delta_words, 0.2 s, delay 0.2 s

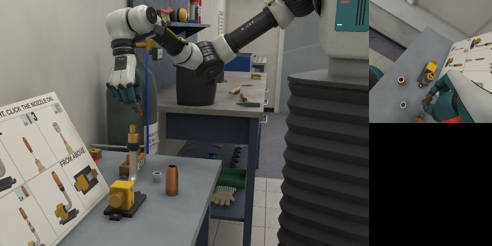R -122 208 1082, 24 93 29, -18 33 -93, 0, tips 15 36 124, 16 57 125, 7 45 62, -10 42 56, -22 42 51. Base. Camera 1256, 0 23 97, 100 -2 0

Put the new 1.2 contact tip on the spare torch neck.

R left 4 up 7 near 56 tipnear 16 ccw 31 tipleft 5 close 1t501513496i502486495m500499501r500500500l500500500 B500500500
